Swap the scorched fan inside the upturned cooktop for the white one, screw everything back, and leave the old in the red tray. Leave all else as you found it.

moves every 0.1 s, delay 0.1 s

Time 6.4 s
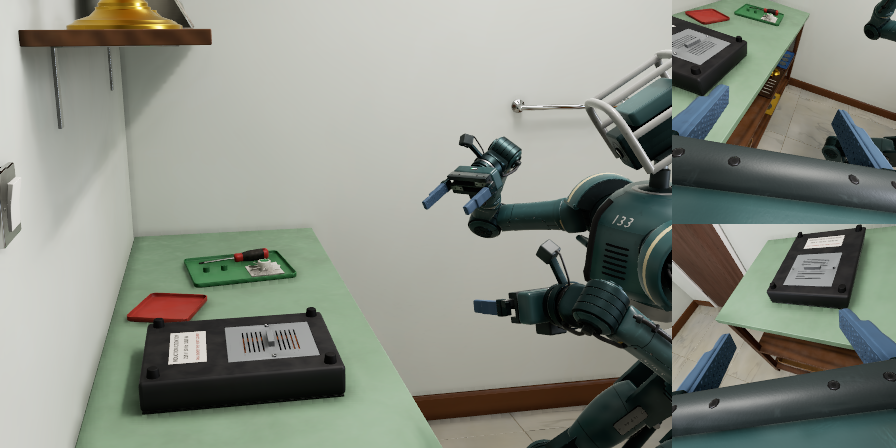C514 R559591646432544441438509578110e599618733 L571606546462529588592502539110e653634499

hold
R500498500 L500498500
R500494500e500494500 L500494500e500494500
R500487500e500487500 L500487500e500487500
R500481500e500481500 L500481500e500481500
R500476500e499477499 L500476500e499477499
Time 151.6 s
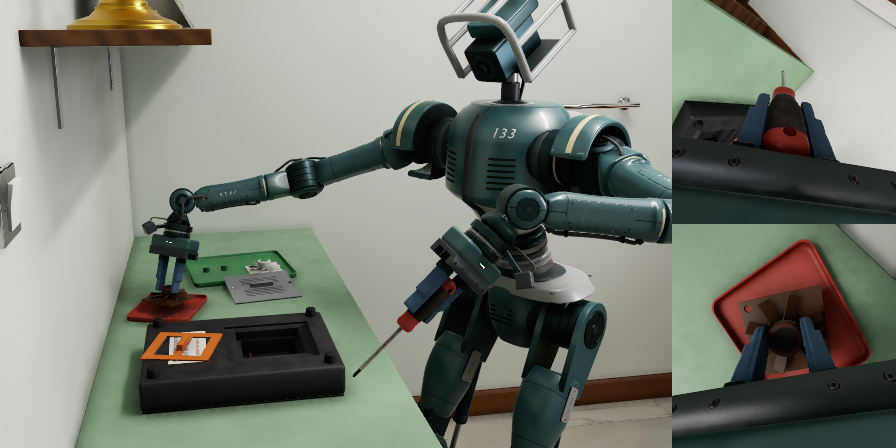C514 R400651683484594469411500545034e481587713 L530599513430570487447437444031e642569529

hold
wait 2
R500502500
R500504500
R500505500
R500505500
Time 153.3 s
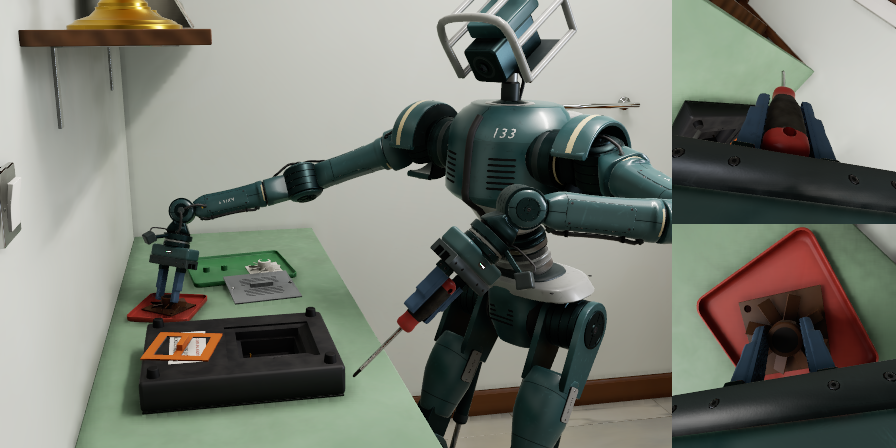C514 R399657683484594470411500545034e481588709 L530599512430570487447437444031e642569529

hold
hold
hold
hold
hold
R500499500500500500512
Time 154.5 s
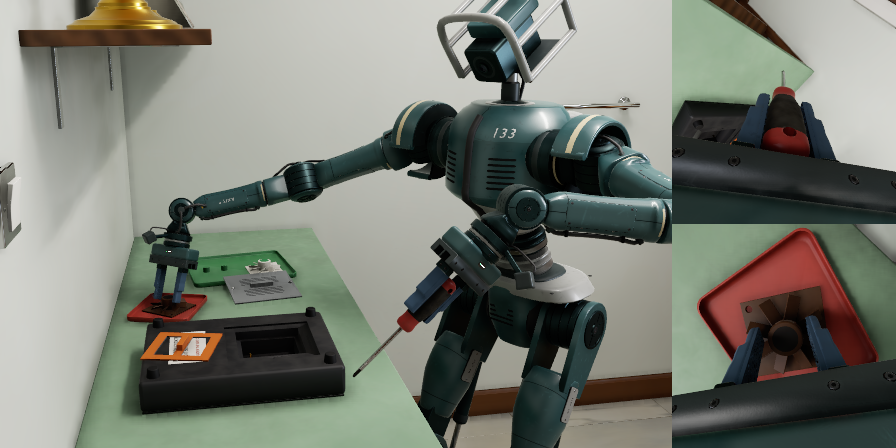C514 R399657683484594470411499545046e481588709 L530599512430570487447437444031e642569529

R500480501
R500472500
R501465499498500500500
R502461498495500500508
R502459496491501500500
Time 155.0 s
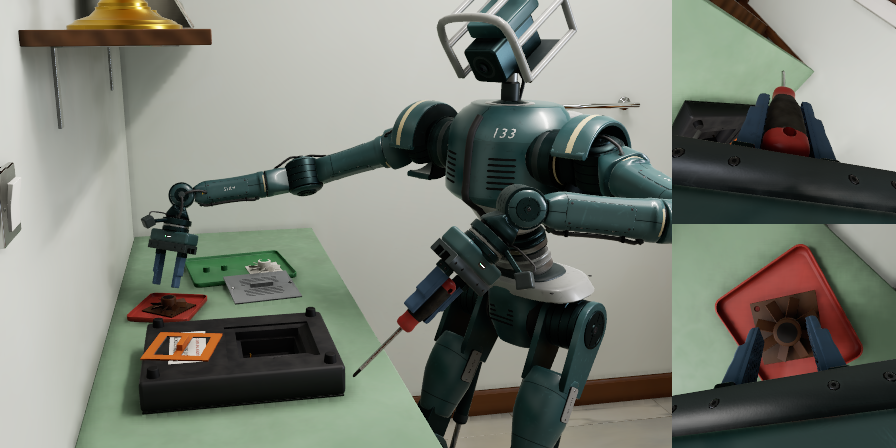C514 R399645683484594469411500545046e481585715 L530599512430570487447437444031e642569529

R503457494486501500500
R504457492483500500500
R504457492481500500500
R504458491480501500500
R504459492481501500500
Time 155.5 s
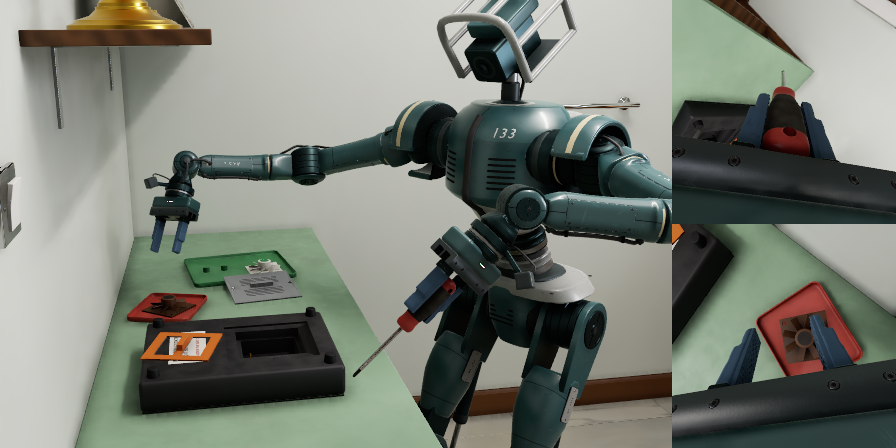C514 R401623680483583447411511545054e483580724 L530599513430570487447437444031e642569529

R505458494481501500500
R506456498480500501500
R509455506481501502500
R512456513482501503500e516496526
R513463518486501503500e516491527
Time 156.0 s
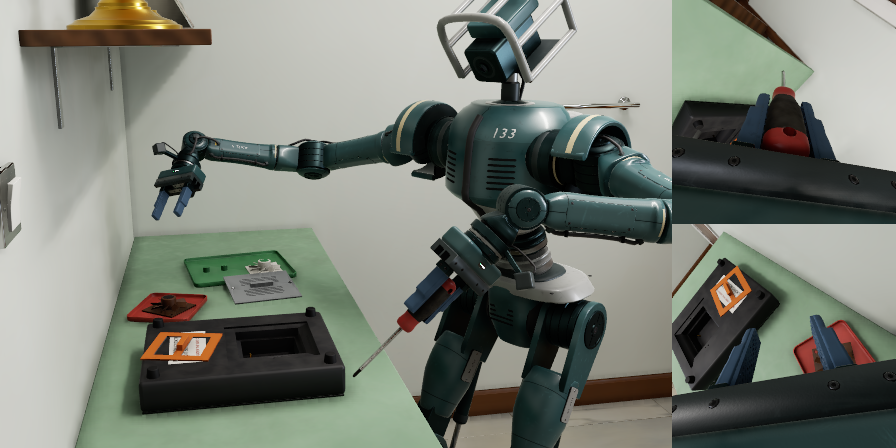C514 R404601678481560423412524541054e488578733 L530599512430570487447437444031e642569529

R512472519489501502500e517486526
R511477518491501502500e516486523
R512484517493502501500e515497518
R512491518496502501500e516510513
R511497521497503500500
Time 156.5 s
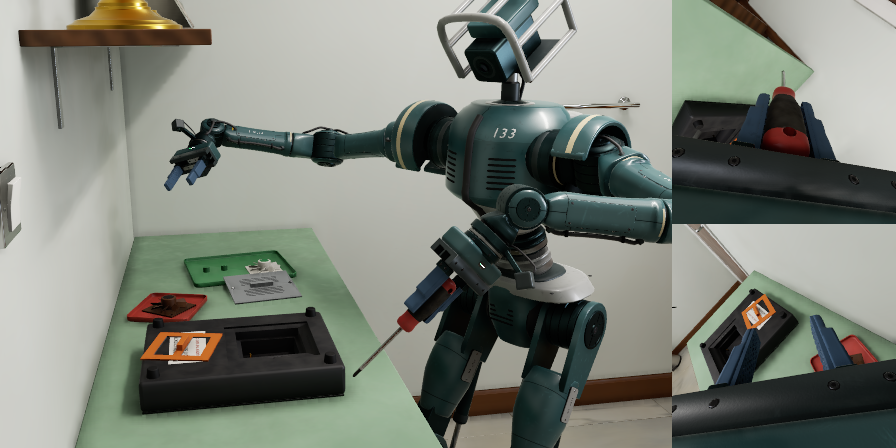C514 R410586688476543413412529538054e497573745 L530599512430570487447437444031e642569529

R512501525498505499500
R516510534501508498500
R519520542505510497500
R519530544508511495500
R517536541510512493500
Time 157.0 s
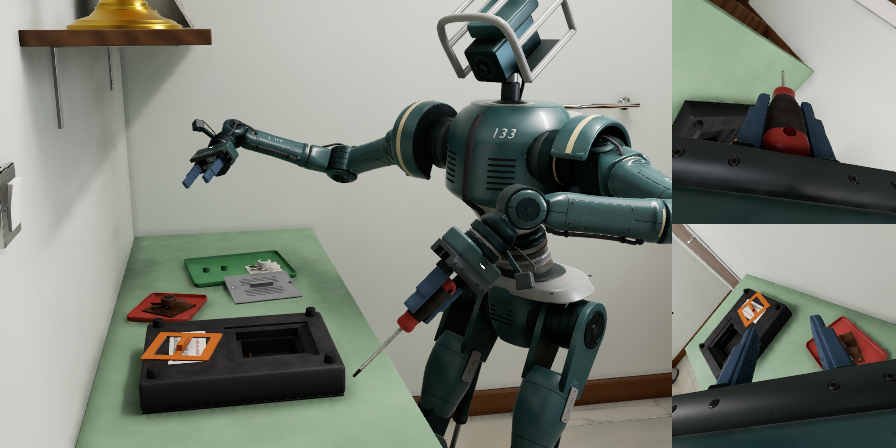C514 R418589703467544417418530549054e508586750 L530599512430570487447437444031e642569529

R516539538512512492500
R516540537512512492500
R517539536512512492500
R519536535513511492500
R521534535514510492500
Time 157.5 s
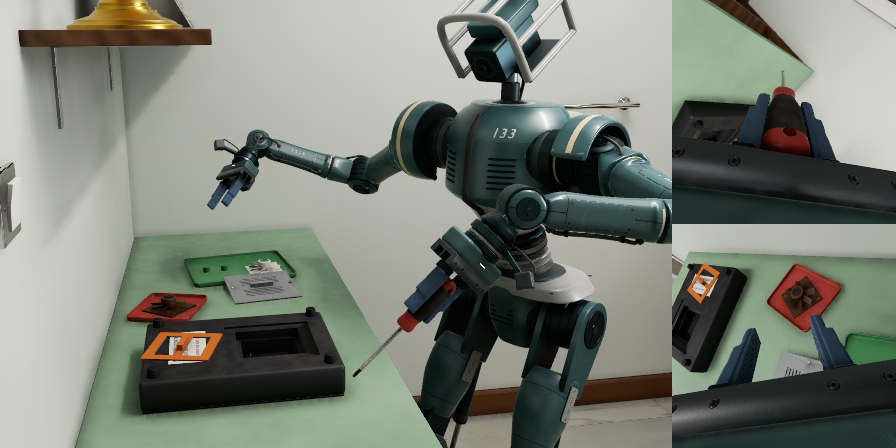C514 R426607722458562434433528569054e522593755 L530599512430570487447437444031e642569529

R523533536514510491500
R524532537514510491500
R525532538515510491500
R525532537515510492500
R524531536515510492500
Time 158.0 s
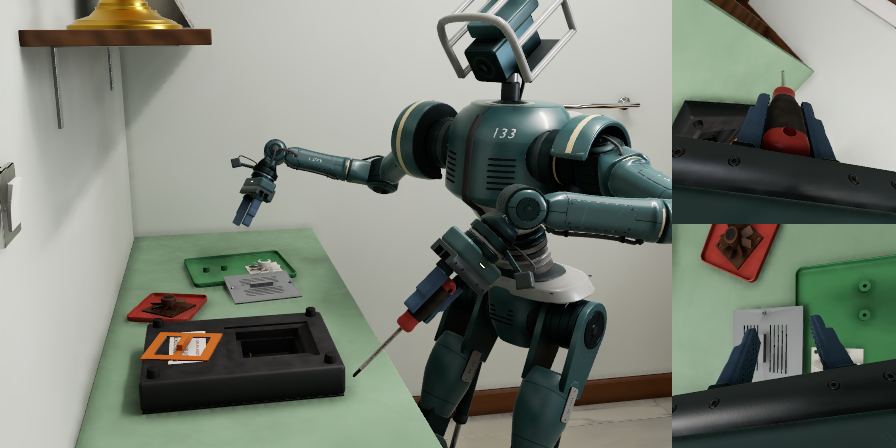C514 R438624741459582460451518586054e534594759 L530599512430570487447437444031e642569529

R521528532513509493500e515506500
R518522527510507494500e510509497
R513515518507505495500
R508509511505503497500
R504505505
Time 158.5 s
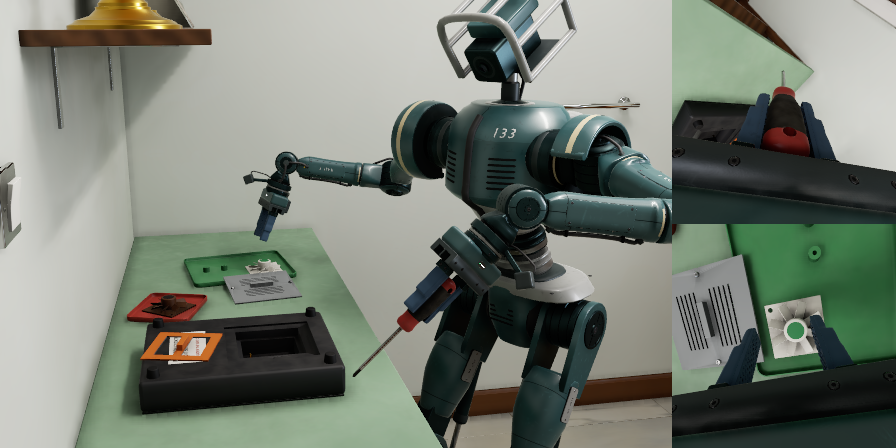C514 R450638758466593486467502594054e542595760 L530599513430570487447437444031e642569529

R501502502
hold
hold
hold
Re499504498
Re497513493
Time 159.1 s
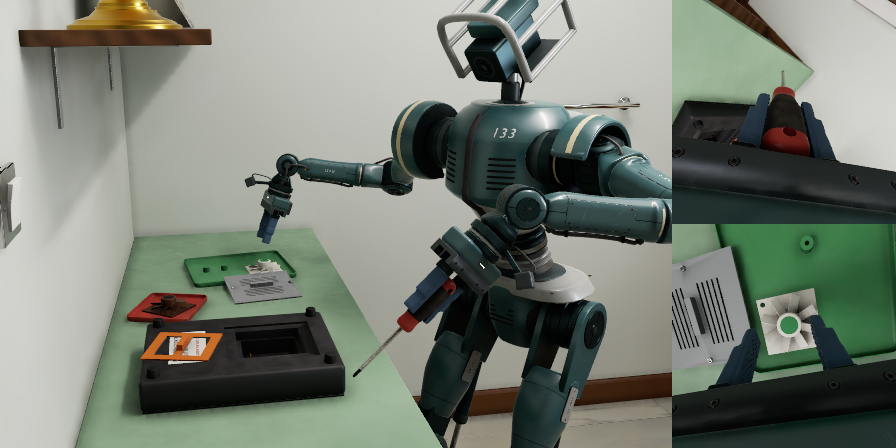C514 R451639760467594489468500595054e543595760 L530599513430570487447437444031e642569529

Re496521487
R500500500e494524484
Re492523482
Re491522482
Re490521481
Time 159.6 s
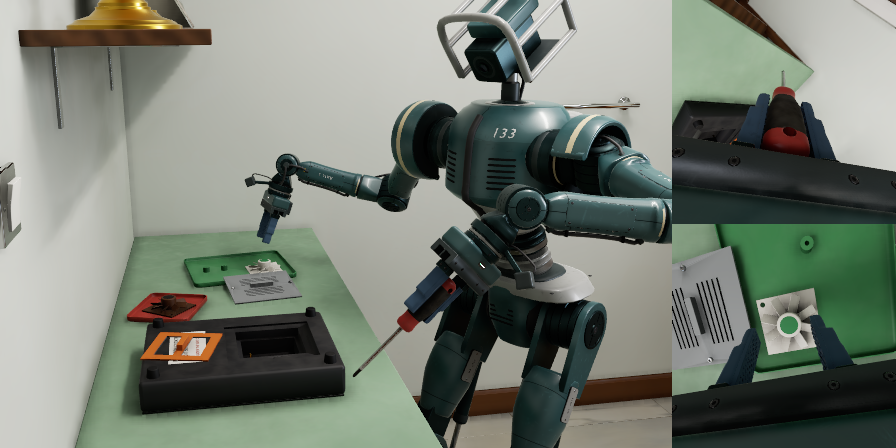C514 R451639760467594489468500595054e540605754 L530599513430570487447437444031e642569529

hold
hold
Re498502498
hold
hold
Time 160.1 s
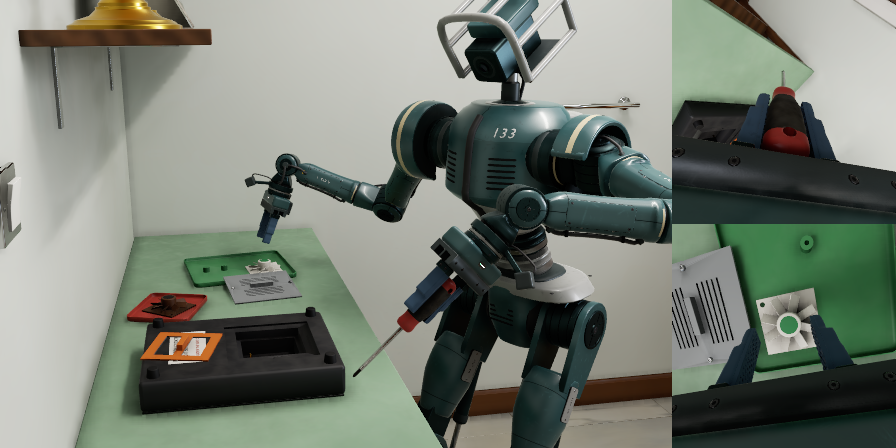C514 R451639760467594489468500595054e537611748 L530599513430570487447437444031e642569529

R500506500
R500514501500501499500
R499525501
R498531501501501500500
R498530500
